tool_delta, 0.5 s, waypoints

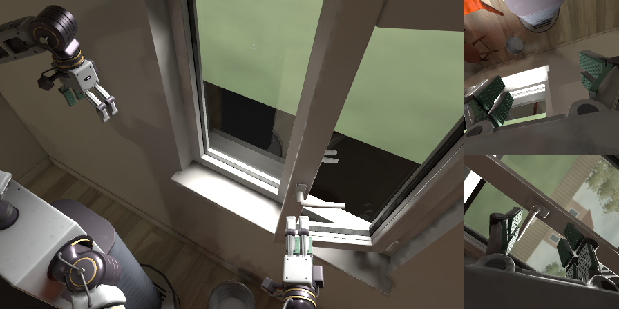R 165 681 298, 18 20 96, -26 -94 24, 70. L -379 566 607, 0 100 0, -86 0 51, 112. Camera 2152, 0 78 62, 100 0 0

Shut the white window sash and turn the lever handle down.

R424438495476503534500 L500501500500500500500
